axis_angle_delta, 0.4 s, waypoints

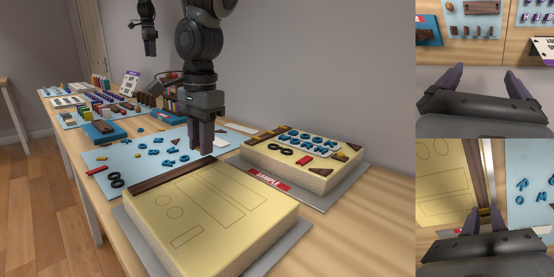R 282 -440 94, 0 0 -100, -18 98 0, 27. L 430 405 267, 0 0 -100, 0 100 0, 94. Base. Camera 89 -811 287, 45 80 -39, 87 -50 -1

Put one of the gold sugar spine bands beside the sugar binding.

right position: 0.1 -0.3 -0.4; rotation: -0.81 -0.31 0.49 0.1; gripper: 2.4
left position: 0.0 0.0 0.0
base: 0.0 0.0 0.0
